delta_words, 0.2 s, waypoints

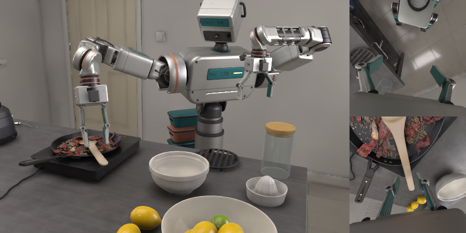R -253 401 1021, 12 96 -26, 91 0 42, 52. L 352 338 1382, 0 100 0, 92 0 40, 144. Camera 1387, 1 29 96, 100 -2 0

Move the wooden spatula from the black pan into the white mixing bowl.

R right 5 down 32 near 9 tipaway 0 close 4 L right 0
